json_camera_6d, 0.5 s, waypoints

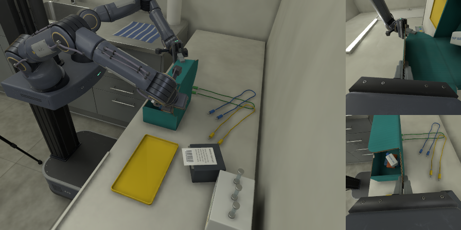R 8 -39 872, 17 16 97, 95 25 -21, 2. L 42 -232 1022, 19 59 -78, 9 78 62, 3. Base. Camera 720, 6 -75 -66
{"right": {"position": [0.008, -0.039, 0.872], "rotation": [0.277, -0.955, 0.107, 0.945, 0.250, -0.209], "gripper": 0.002}, "left": {"position": [0.042, -0.232, 1.022], "rotation": [-0.977, 0.189, -0.097, 0.090, 0.783, 0.616], "gripper": 0.003}, "base": [0.000, 0.000, 0.000]}

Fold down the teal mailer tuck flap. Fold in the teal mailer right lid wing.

{"right": {"position": [0.007, -0.039, 0.872], "rotation": [0.280, -0.955, 0.102, 0.945, 0.255, -0.205], "gripper": 0.004}, "left": {"position": [0.046, -0.219, 1.030], "rotation": [-0.902, 0.427, 0.070, 0.407, 0.782, 0.472], "gripper": 0.004}, "base": [0.000, 0.000, 0.000]}
